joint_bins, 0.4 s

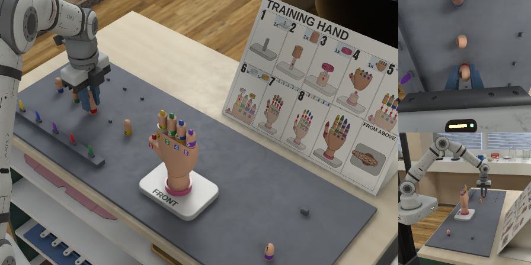R joints -43 38 91 0 50 120, 492 398 917, 0 0 -100, 97 23 0, 20. Torso joints 486. Camera -10 -684 1906, 44 58 -68, 79 -61 0

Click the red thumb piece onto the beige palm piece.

128 125 127 128 131 128 0 128
